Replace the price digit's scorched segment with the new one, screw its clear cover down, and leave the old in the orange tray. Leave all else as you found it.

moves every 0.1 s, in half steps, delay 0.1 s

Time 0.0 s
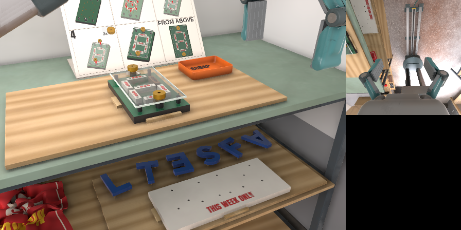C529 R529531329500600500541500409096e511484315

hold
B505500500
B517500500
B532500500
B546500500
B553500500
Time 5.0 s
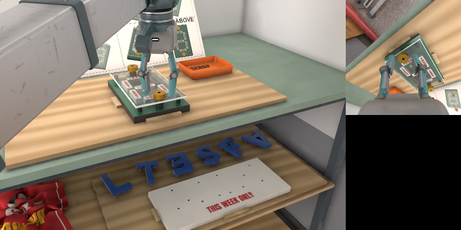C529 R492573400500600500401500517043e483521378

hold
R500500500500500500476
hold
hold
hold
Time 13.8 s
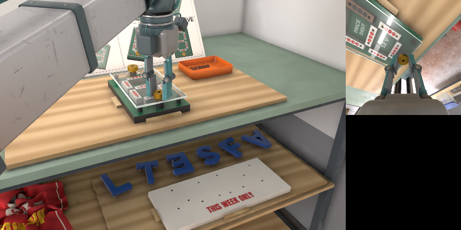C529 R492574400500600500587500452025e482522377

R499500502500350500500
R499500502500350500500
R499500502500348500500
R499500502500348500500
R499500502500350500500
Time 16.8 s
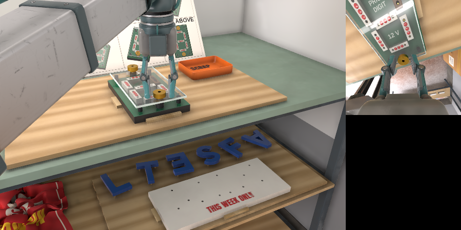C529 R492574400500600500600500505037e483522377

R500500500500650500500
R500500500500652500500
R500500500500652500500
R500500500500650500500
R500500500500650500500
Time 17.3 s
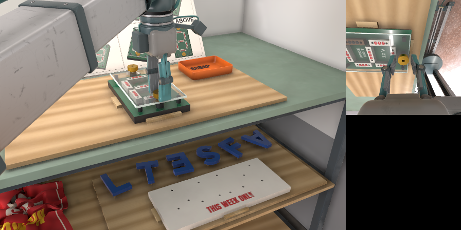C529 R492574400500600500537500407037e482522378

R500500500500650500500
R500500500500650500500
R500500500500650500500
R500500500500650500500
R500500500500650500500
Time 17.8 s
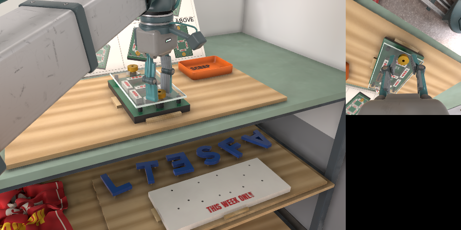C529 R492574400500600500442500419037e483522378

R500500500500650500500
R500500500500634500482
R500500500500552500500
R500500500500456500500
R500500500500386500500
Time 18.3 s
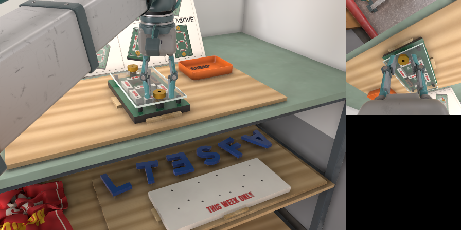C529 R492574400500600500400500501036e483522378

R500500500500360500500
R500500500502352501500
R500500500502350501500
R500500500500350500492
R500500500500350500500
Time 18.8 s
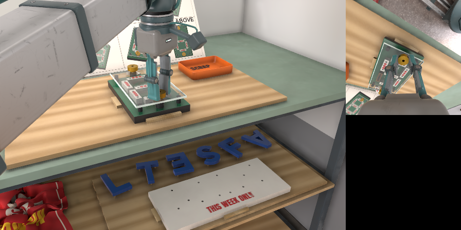C529 R492574400500600500451500413025e483522378

R500500500500350500500
R500500500500348500500
R500500500500348500500
R500500500500350500500
R500500500500350500500
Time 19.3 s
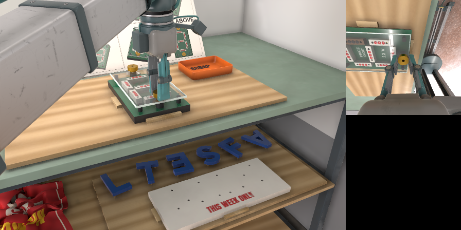C529 R492574400500600500548500412025e483522378

R500500500500350500500
R500500500500350500500
R500500500500350500500
R500500500500350500500
R500500500500348500500
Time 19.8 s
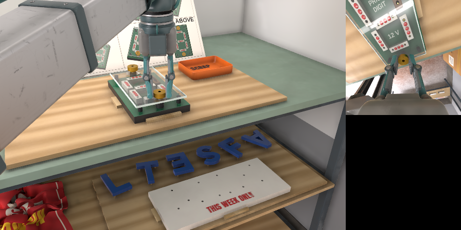C529 R492574400500600500600500505025e482522378

R500500500500348500500
R500500500500350500500
R500500500500350500500
R500500500500350500500
R500500500500350500500
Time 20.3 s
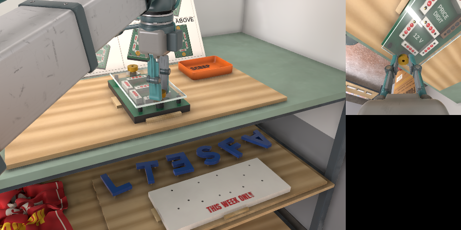C529 R492574400500600500539500592025e483521377

R500500500500350500500
R500500500500350500500
R500500500500356500500
R500500500500398500500
R500500500500446500500
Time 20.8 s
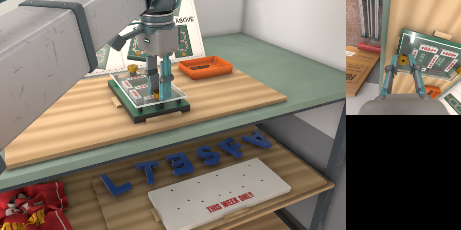C529 R492574400500600500435500576025e483521377

hold
hold
hold
hold
R500500500500550500512
R500500500500600500500
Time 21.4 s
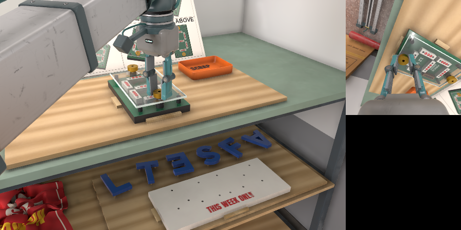C529 R492574400500600500419500558025e483521377

R500500500500636500500
R499500502500646500500
R499500502500650500500
R500500500500650500500
R500500500500650500500
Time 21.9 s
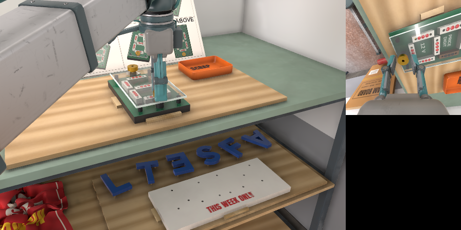C529 R492574400500600500495500600037e483521378

R500500500500650500500
R500500500500650500500
R500500500500650500500
R500500500500650500500
R500500500500650500500
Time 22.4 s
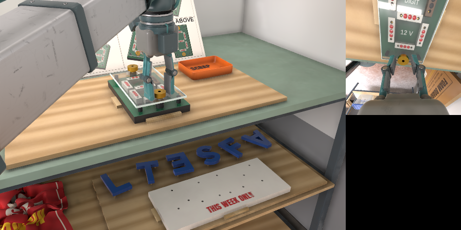C529 R492574400500600500588500548037e482521377

R500500500500650500500
R500500500500652500500
R500500500500652500500
R500500500500650500500
R500502500500650500500
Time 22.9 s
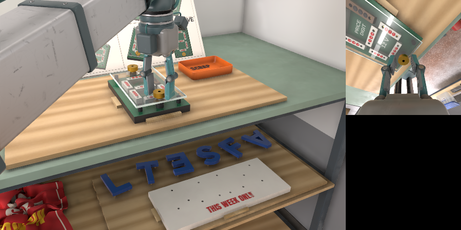C529 R492574400500600500581500441037e482521378

R500502500502650501500
R500500500502650501500
R500500500500650500500
R500500500500650500500
R500500500500650500500
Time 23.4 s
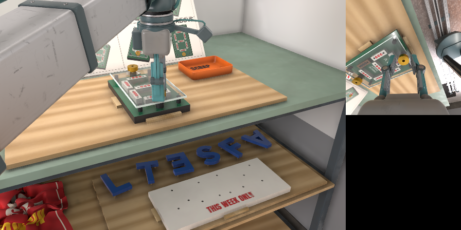C529 R492574400500600500494500400037e483522378

R500500500500650500500
R500500500500650500500
R500500500500650500500
R500500500500634500482
R500500500500552500500
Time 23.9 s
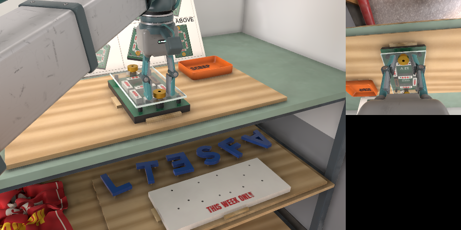C529 R492574400500600500404500472037e483522378

R500500500500456500500
R500500500500386500500
R500500500500358500500
R500500500500352500500
R500500500500350500500
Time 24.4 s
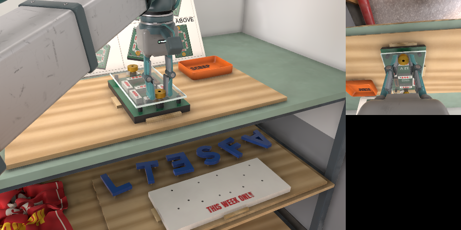C529 R492574400500600500413500451025e483522378

R500500500500350500492
R500500500500350500500
R500500500500350500500
R500500500500350500500
R500500500500350500500
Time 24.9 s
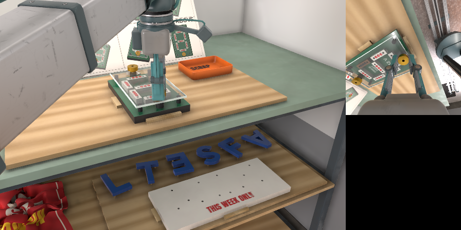C529 R492574400500600500505500400025e482522378

R502500501500350500500
R502500501500350500500
R501500503500348500500
R499500502500348500500
R499500502500350500500
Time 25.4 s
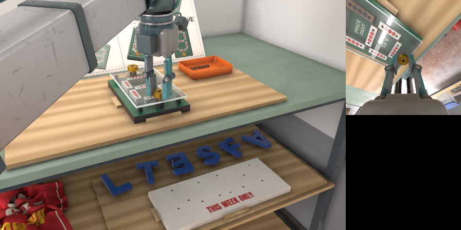C529 R492574400500600500592500461025e482522377

R499500502500350500500
R499500502500350500500
R499500502500348500500
R499500502500350500500
R499500502500350500500
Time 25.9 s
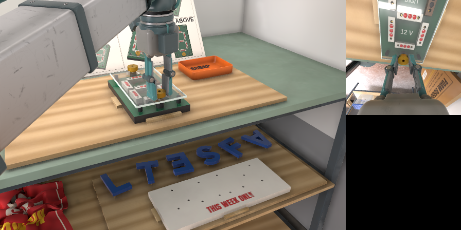C529 R492574400500600500575500566025e483521377

R499500502500350500500
R499500502500348500500
R497500501500348500500
R497500501500350500500
R497500501500358500500
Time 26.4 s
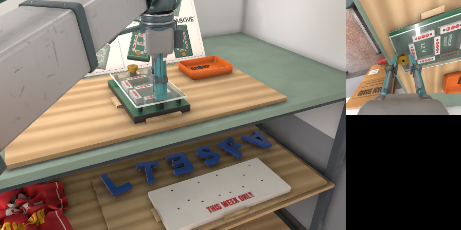C529 R492574400500600500473500596025e483521378

R498500499500400500500
R498500499500446500500
hold
hold
hold
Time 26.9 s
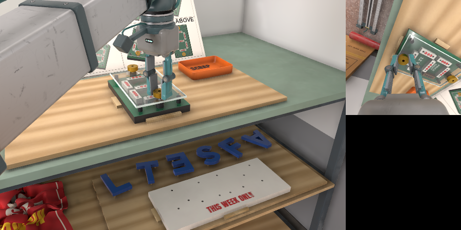C529 R492574400500600500419500559025e483521378

hold
R498500499500550500512
R498500499500600500500
R498500499500638500500
R500500500500648500500
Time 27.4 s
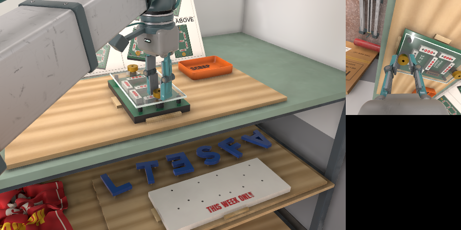C529 R492574400500600500435500576032e483521378

R502500501500650500500
R502500501500650500500
R500500500500650500500
R500500500500650500500
R500500500500650500500
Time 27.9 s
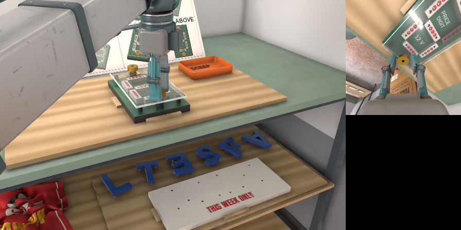C529 R492574400500600500539500592037e483521377

R500500500500650500500
R500500500500650500500
R500500500500650500500
R500500500499650502500
R500500500499650502500
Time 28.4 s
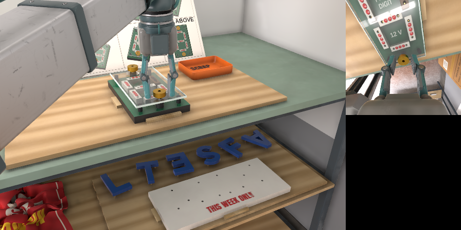C529 R492574400500600500599500516037e482521377

R500500500500652500500
R500500500500652500500
R500500500500650500500
R500500500500650500500
R500500500500650500500
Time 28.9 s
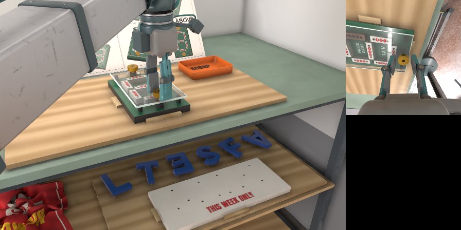C529 R492574400500600500548500412037e483521378

R500500500500650500500
R500500500500650500500
R500500500500650500500
R500500500500650500500
R500500500500634500482
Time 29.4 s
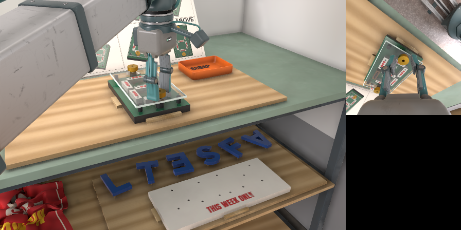C529 R492574400500600500442500419037e483521378

R500500500500552500500
R500500500500456500500
R500500500500386500500
R500500500500360500500
R500500500500352500500
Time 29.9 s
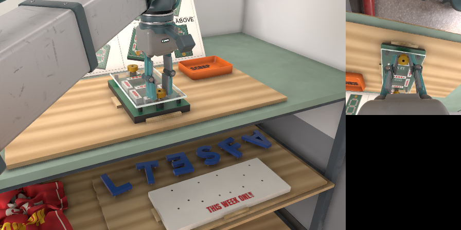C529 R492574400500600500426500433027e483521378

R500500500500350500500
R500500500500350500500
R500500500500350500490
R500500500500350500500
R500500500500348500500
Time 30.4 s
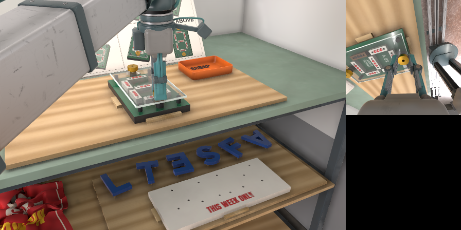C529 R492574400500600500516500401027e482521378

R500500500500348500500
R500500500500350500500
R499500502500350500500
R499500502500350500500
R499500502500348500500
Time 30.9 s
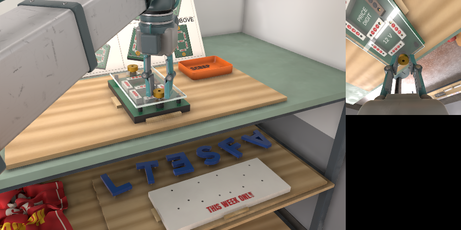C529 R492574400500600500598500483027e482521378

R499500502500348500500
R499500502500350500500
R499500502500350500500
R500500500500350500500
R500498500500350500500
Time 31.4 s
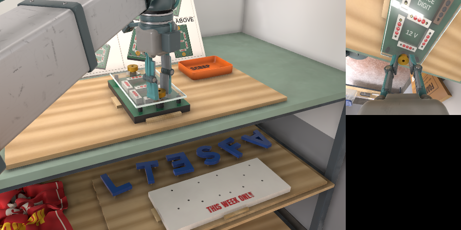C529 R492573400500600500558500581027e482521378

R500498500500350500500
R500498500500350500500
R500498500500350500500
R500498500500358500500
R500498500500398500500
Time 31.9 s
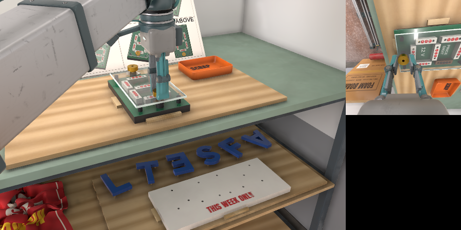C529 R492573400500600500452500588027e482521378

hold
hold
hold
hold
hold
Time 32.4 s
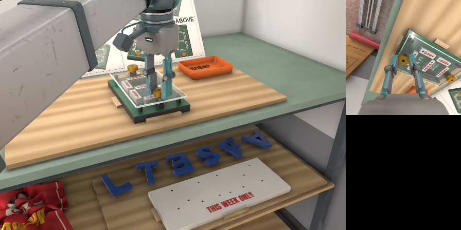C529 R492573400500600500419500559027e483521378

R500492500
R496482498500504500500
R485468493500524500500
R471462486500550500500
R453466478500584500500
R437480470500610500500
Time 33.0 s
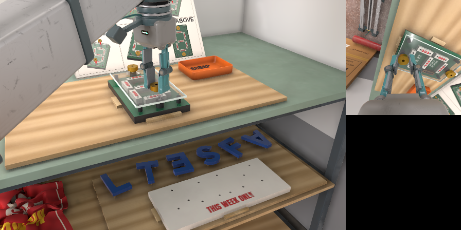C529 R490569399500600500427500568027e481517377

R429492467500628500500
R425498467499634502500
R425502467499636502500
R427510466499632502500
R438536471500612500500
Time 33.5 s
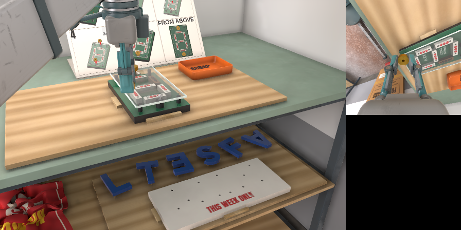C529 R475566393500600500509500600027e468515370

R453564478500586500500
R472582489500550500500
R487582494500524500500
R496562498
R498540499500502500517
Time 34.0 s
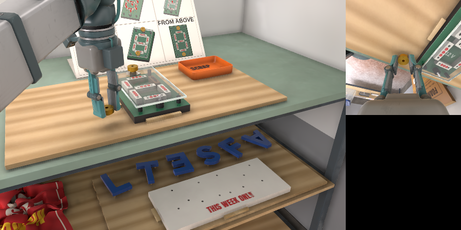C529 R466579389500600500562500578027e459526365

R500518500
hold
hold
hold
R500500500
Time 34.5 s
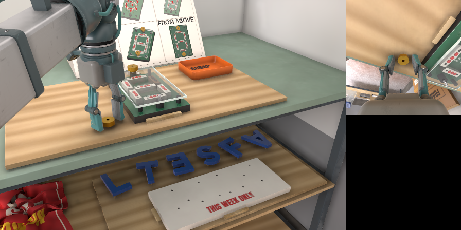C529 R466584388500600500563500578044e459531365

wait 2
R500490500
R500478500
R499448502500504500500
R501424507500512500500
R503420521500546500500
R506432538500584500500
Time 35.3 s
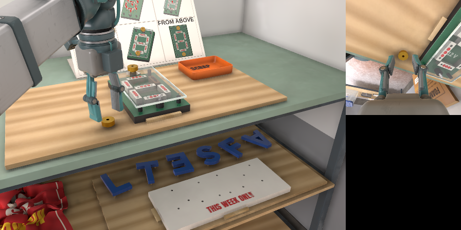C529 R466579389500600500564500577044e459524365

R507454552500614500500
R508472559500630500500
R509486561500636500500
R509492561500638500500
R508498563502638501500
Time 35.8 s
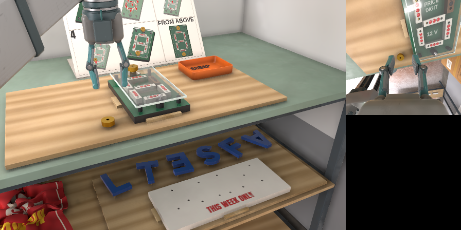C529 R467566399500600500600500508044e461515376

R509498561502638501500
R509500561502638501500
R509500561500638500500
R508500563500638500500
R509500561500638500500
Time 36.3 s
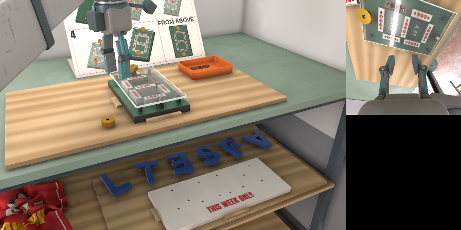C529 R469566412500600500558500419044e463515389

R509500561500636500500
R509500561500636500500
R509500561500638500500
R509500561500638500500
R509500561500638500500
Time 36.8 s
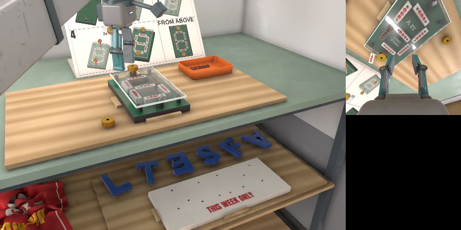C529 R471566426500600499461499408044e465514403

R509500561501636498500
R509500557501628498500
R508502550501612498500
R505504536502580501500
R503508521502546501500
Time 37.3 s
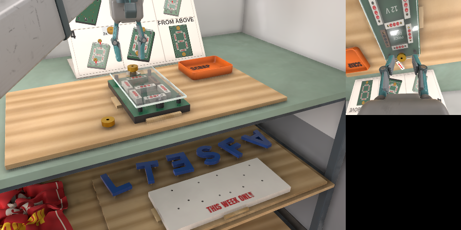C529 R473566439500600499402500481044e467514415

R500506509500520500500
R501504503500508500500
hold
hold
hold
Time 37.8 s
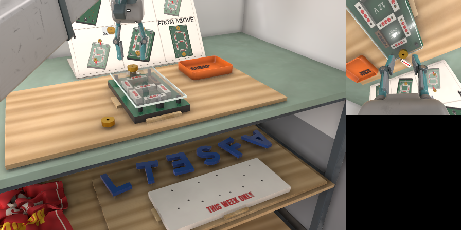C529 R474567441500600500400500502044e468515418

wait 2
R500506500
R500512500
R500528500
R500538500
R500536500
R500526500
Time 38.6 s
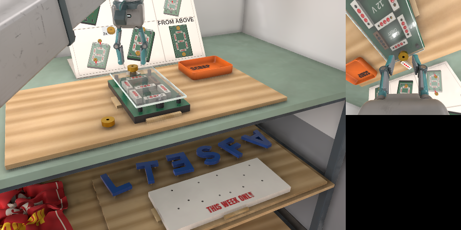C529 R474571441500600500400500502044e468518417

hold
hold
hold
R500500500500500500476
hold
hold
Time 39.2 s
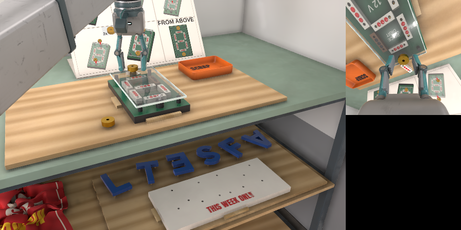C529 R474574441500600500400500502044e468521417

hold
hold
hold
hold
hold
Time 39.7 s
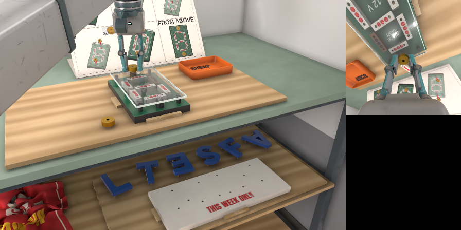C529 R474574441500600500400500502026e468521417

R500500500500500500492
hold
hold
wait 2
R500500500500450500500
R500500500500400500500
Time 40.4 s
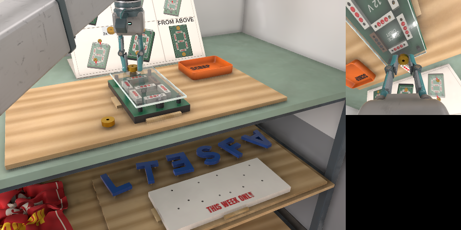C529 R474574441500600500400500502025e468521417

R500500500500364500500
R500500500500354500500
R500500500500350500500
R500500500500350500500
R500500500500350500500
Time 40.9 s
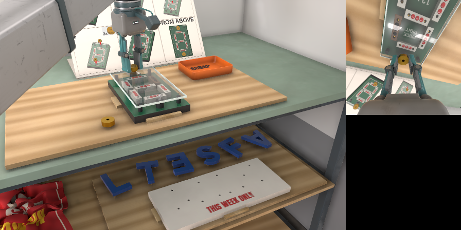C529 R473574441500600500437500423025e468521417

R500500500500350500500
R500500500500350500500
R502500501500350500500
R502500501500350500500
R502500501500348500500
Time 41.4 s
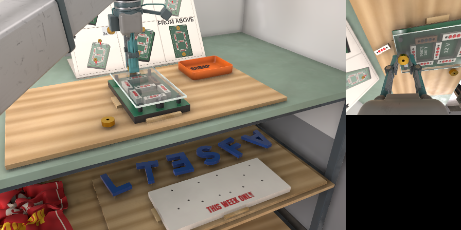C529 R473574441500600500542500409025e467521417

R502500501500348500500
R502500501500350500500
R499500502500350500500
R499500502500350500500
R499500502500350500500
